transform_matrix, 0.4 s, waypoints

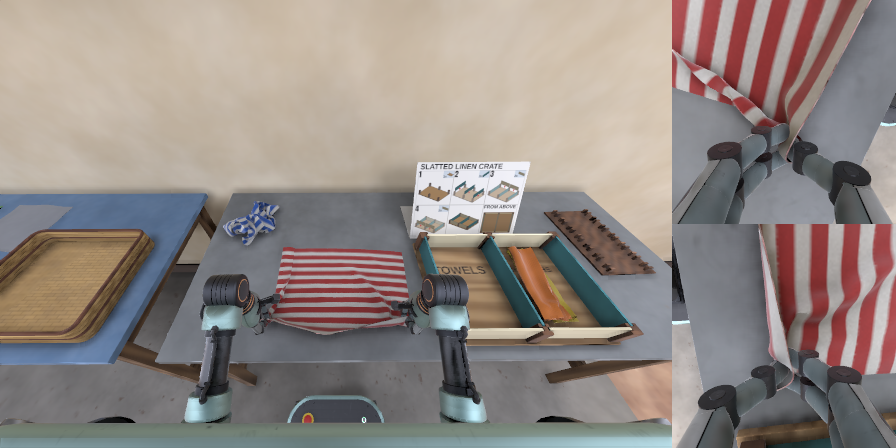R 362 -214 44, 8 7 -99, 100 0 8, 0, tips 0 -4 145, 12 4 148, -12 4 147. L 362 216 44, 8 -7 -99, -96 -26 -6, 0, tips 0 5 145, 12 -2 147, -12 0 146. Base. Head 0 48. Camera 129 0 727, 67 0 -74, 0 -100 0
right matrix: -0.007 0.997 0.082 0.362 0.997 0.001 0.072 -0.214 0.071 0.082 -0.994 0.044; gripper: 0.000; thumb: 0.000 -0.004 0.145; index: 0.012 0.004 0.148; middle: -0.012 0.004 0.147
left matrix: 0.251 -0.965 0.081 0.362 -0.964 -0.257 -0.066 0.216 0.084 -0.062 -0.995 0.044; gripper: 0.000; thumb: 0.000 0.005 0.145; index: 0.012 -0.002 0.147; middle: -0.012 0.000 0.146
base: 0.000 0.000 0.000
head: -0.001 0.838

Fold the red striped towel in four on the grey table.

right matrix: -0.015 0.983 0.183 0.400 0.996 -0.002 0.092 -0.218 0.090 0.184 -0.979 0.088; thumb: 0.000 0.025 0.126; index: 0.012 -0.024 0.132; middle: -0.012 -0.021 0.133
left matrix: 0.187 -0.965 0.185 0.400 -0.975 -0.206 -0.088 0.219 0.123 -0.164 -0.979 0.088; thumb: 0.000 -0.024 0.125; index: 0.012 0.021 0.132; middle: -0.012 0.022 0.132
